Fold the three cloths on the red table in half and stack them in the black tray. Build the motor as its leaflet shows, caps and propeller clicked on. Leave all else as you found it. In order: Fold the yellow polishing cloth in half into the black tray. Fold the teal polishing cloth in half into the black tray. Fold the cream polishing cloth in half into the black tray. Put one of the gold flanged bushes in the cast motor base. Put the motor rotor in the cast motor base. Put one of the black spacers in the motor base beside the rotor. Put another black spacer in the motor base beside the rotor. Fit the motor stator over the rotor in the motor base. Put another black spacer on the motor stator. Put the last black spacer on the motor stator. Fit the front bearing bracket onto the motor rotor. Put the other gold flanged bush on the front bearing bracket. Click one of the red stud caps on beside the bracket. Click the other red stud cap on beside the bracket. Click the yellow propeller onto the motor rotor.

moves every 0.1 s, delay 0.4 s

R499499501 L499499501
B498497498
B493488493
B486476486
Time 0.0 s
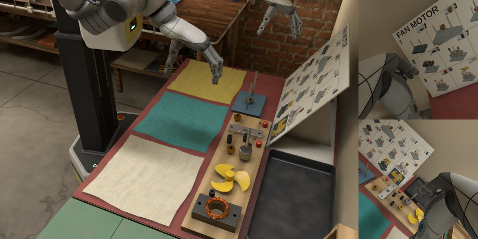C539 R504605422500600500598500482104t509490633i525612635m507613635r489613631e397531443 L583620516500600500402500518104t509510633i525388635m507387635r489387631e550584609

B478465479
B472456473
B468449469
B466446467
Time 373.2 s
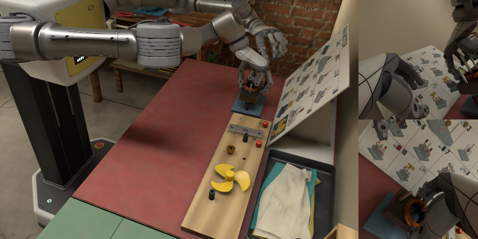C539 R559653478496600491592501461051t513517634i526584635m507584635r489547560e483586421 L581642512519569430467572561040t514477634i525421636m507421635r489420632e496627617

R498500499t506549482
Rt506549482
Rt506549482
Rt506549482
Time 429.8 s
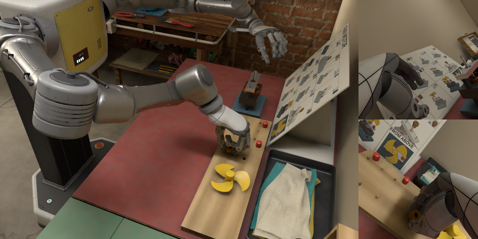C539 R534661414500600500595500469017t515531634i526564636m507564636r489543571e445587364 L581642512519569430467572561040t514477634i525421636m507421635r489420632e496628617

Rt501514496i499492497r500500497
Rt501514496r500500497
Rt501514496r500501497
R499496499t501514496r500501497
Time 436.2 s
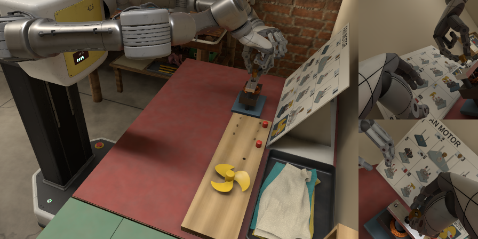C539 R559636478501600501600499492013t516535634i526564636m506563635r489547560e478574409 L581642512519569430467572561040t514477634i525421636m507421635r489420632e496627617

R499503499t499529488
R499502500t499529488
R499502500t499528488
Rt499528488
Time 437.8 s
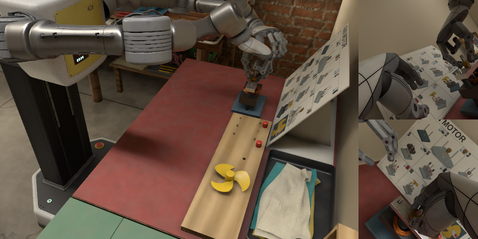C539 R559641478501600501600499492012t516535633i524564635m503562634r489547560e478577409 L581642512519569430467572561040t514477634i525421636m507421635r489420632e496627617

R499505499t500538481i491481491m503481489
Rt499535482i491486493m503477487
Rt499535483
Rt498534483i490484492m500478488
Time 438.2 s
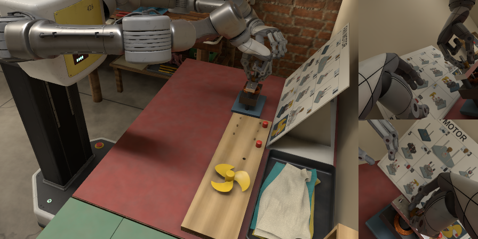C539 R559642478501600501600499492005t517538632i531557633m502562635r489547560e478577409 L581642512519569430467572561040t514477634i525421636m507421635r489420632e496627617

Rt498534483i491482491m500477487
R501505499t498534483m500476487
R501504499t498518493i494490496m500487494
R500501499t500501500i499502501m500500501
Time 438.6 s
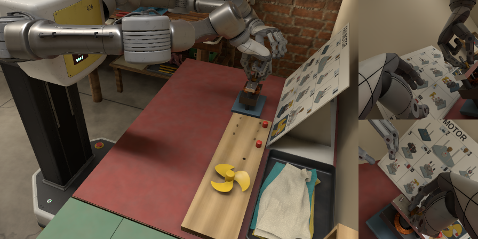C539 R559642478501600501600499492007t517539632i530559634m505566636r489547560e478577409 L581642512519569430467572561040t514477634i525421636m507421635r489420632e496627617

R500500499t500499500
R500499499i500502500m501501500
Rm501500500
Rm500501500
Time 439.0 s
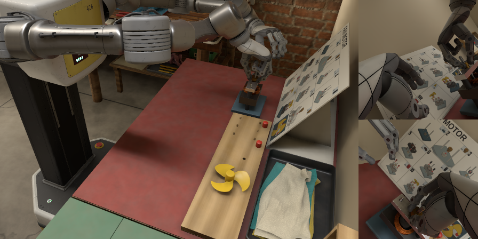C539 R559642479501600501600499492007t517539632i531558634m505566636r489547560e478577409 L581642512519569430467572561040t514477634i525421636m507421635r489420632e496627617

Rt500498499i500504499m500504499
Rt499493500i498511500m501508499r500498504
Rt498491501i496513500m501507499r500497507
Rt499493502i497509501m502503500r500497507
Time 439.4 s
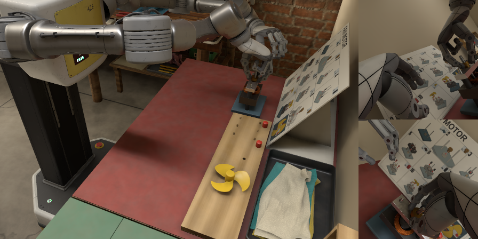C539 R559642479501600501600499492012t516536633i531561634m505568637r489547560e478577409 L581642512519569430467572561040t514477634i525421636m507421635r489420632e496627617

Rt500498502i496503501m501499500r500499506
Rt500501501i498499501r500500504
Rr500500503
Rm500499500
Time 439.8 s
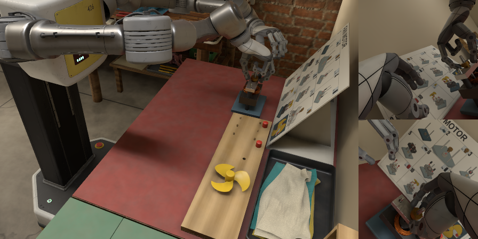C539 R559642478501600501600499492029t515529633i529573634m506575636r489544565e478577409 L581642512519569430467572561040t514477634i525421636m507421635r489420632e496627617

hold
R499497499
R499494499
R499491499
R498490500
R498491500
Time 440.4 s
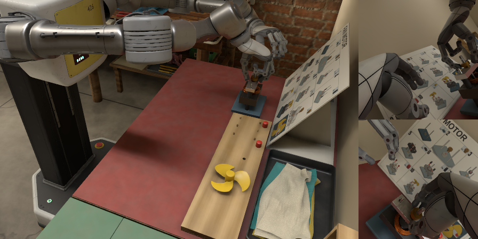C539 R559642478501600501600499492028t515528634i526573635m507573636r489543571e478577409 L581642512519569430467572561040t514477634i525421636m507421635r489420632e496627617

R498493500
R499495499
hold
hold
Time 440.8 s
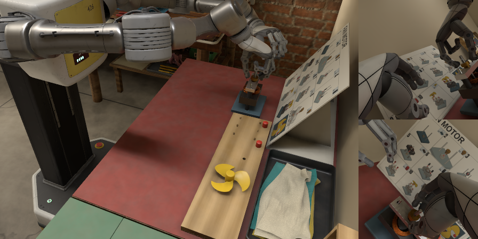C539 R559639478501600501600499492028t515528634i526573635m507573636r489543571e478575409 L581642512519569430467572561040t514477634i525421636m507421635r489420632e496627617

hold
Rt501504500i500496500m500496500
R498499500t501505500i500495500m500495500
Rt501505500i500494500m500494500
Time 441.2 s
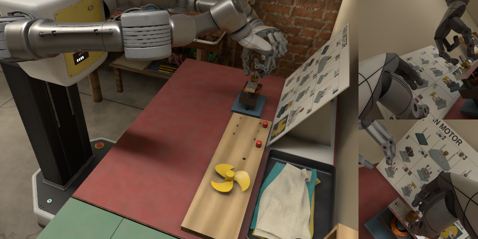C539 R559637478501600501600499492028t515528634i526573635m507573636r489543571e478574409 L581642512519569430467572561040t514477634i525421636m507421635r489420632e496627617

Rt501505500i500494500m500494500
Rt501504500i500494500m500494500
Rt501504500i499494500m500494500
Rt501504500
Rt500501500i500499500m500499500
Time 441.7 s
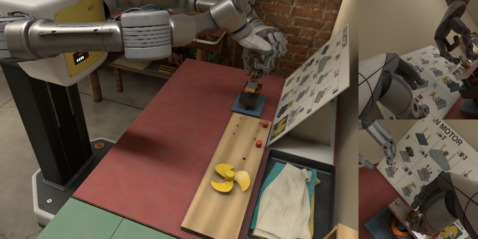C539 R559637478501600501600499492018t516533634i526567636m507567636r489543571e478574409 L581642512519569430467572561040t514477634i525421636m507421635r489420632e496627617

Rt500504499i500497499m500497499r500500499
Rt500501500i500499500m500499500r500500501
Rt500502500i500499500m500499500
Rt500503499i500499499m500499499r500500499
